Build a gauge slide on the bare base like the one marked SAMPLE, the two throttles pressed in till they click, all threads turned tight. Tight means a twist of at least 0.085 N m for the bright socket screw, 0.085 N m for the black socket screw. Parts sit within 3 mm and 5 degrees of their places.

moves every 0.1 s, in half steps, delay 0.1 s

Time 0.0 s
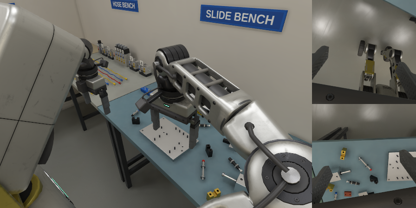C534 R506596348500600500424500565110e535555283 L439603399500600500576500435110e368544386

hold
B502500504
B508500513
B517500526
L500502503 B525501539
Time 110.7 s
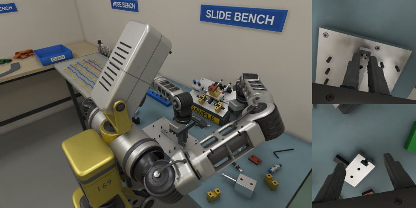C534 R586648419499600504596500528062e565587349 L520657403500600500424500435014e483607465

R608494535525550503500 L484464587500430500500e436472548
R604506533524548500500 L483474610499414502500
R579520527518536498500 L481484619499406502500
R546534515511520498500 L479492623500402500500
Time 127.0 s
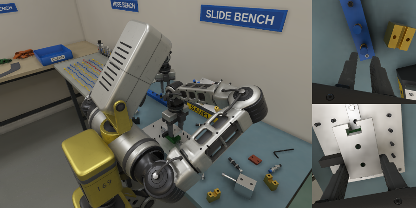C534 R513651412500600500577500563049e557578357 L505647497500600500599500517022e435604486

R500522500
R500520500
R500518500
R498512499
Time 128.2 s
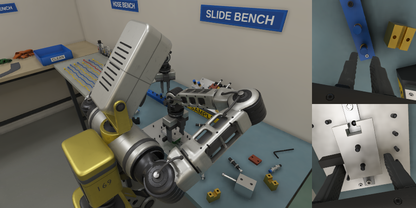C534 R513658412500600500577500563063e558581359 L505647497500600500599500517022e435604486

R509446491500512500500
R522444476500532500500e501464454
R537456458500558500500
R552470441500584500500
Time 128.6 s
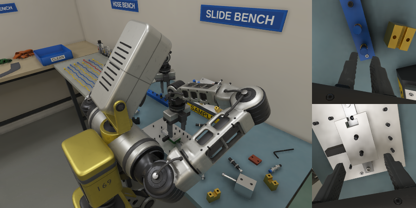C534 R515648410500600500584500555063e558576353 L505647497500600500599500517022e435604486

R562482431500598500500
R565492426498602499500e509480398
R565496426498604499500
R564498428498604499500
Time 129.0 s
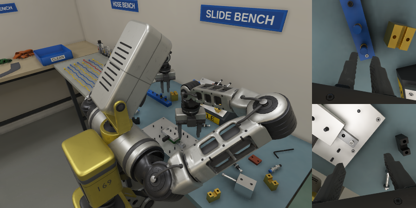C534 R527643396500600500600500491063e560571334 L505647497500600500599500517022e435604486

R566498429498602499500
R566498429500602500500e493508404
R564498428500604500500e493522404
R564500428498604499500e502550408
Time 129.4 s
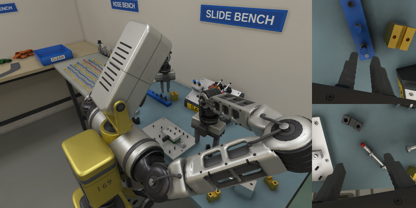C534 R541643380500600501566501425063e560572312 L505646497500600500599500517022e435604486

R564502428498602499500e506570413
R567502427498602499500e500576417
R566508429498602499500e493572424
R564518430498600499500e487574432
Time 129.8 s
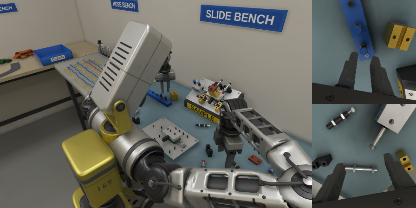C534 R554643365500600501497501400063e560585292 L505646497500600500599500517022e435604486

R553530442498582499500
R534540463498552499500
R517534483498524499500
R506516495498508499500
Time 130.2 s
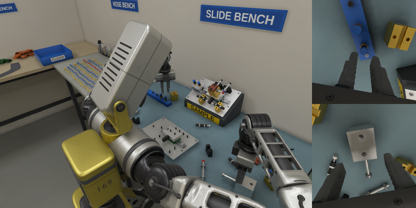C534 R565649353500600501442501418063e557598281 L505646497500600500599500517022e435604486

hold
hold
R499520502
R497540500e504520501
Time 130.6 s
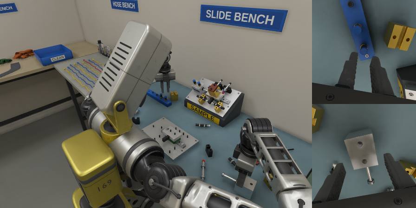C534 R566651352500600500439500421063e557599281 L505647497500600500599500517022e435604486

R498544499e504524501
R500536500e503518500
R502520501
R500508500
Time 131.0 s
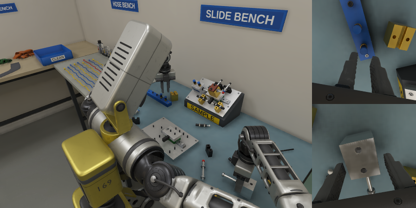C534 R565659352500600500439500421063e558603281 L505646497500600500599500517022e435604486

hold
hold
R500500500500500500460
R500500500500500500460
